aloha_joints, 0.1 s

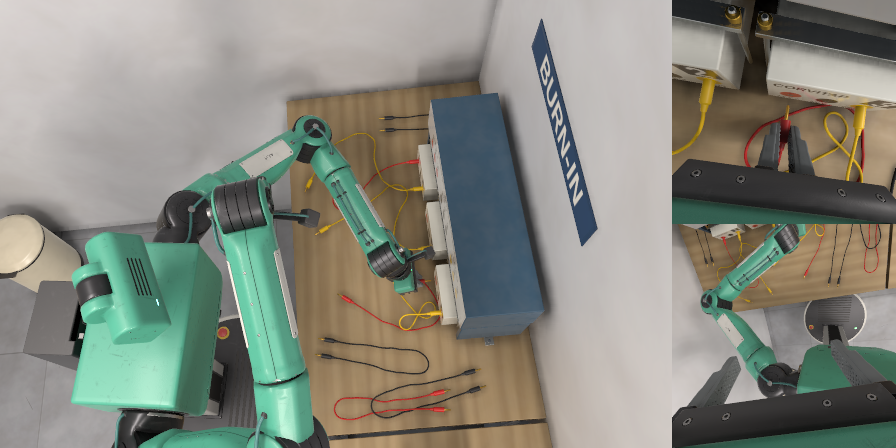R joints 128 -1 -60 83 -53 103 -83, 314 147 650, -3 26 -97, 11 -96 -26, 110. L joints 61 49 -81 108 44 -74 71, 608 241 42, 41 3 -91, 12 -99 1, 11. Torso joints 706. Base. Camera 529 -246 1611, -9 38 -92, 100 5 -8
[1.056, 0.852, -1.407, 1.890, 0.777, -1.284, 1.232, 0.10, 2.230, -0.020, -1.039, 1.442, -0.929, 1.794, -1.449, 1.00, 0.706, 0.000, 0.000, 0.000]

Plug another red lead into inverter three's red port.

[1.064, 0.839, -1.401, 1.856, 0.789, -1.276, 1.209, 0.00, 2.230, -0.020, -1.039, 1.442, -0.929, 1.794, -1.449, 1.00, 0.706, 0.000, 0.000, 0.000]
